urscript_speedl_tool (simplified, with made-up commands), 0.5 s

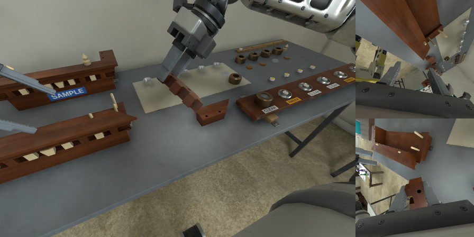R -23 182 311, -58 77 -26, 43 56 71, 39. L -259 188 206, 57 77 27, 29 -49 82, 66. Base. Head -24 46. Camera 1221, 0 72 69, 100 0 0

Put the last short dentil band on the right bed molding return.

right: speedl(in_tool([0.060, -0.097, 0.060, 0.73, 0.28, 0.44]), a=5)
right: rq_move(188)
left: speedl(in_tool([-0.060, 0.027, 0.011, -0.70, -0.39, 0.62]), a=5)
left: rq_move(103)
set_base([0.000, 0.000, 0.000])
set_head([0.00, 0.00])
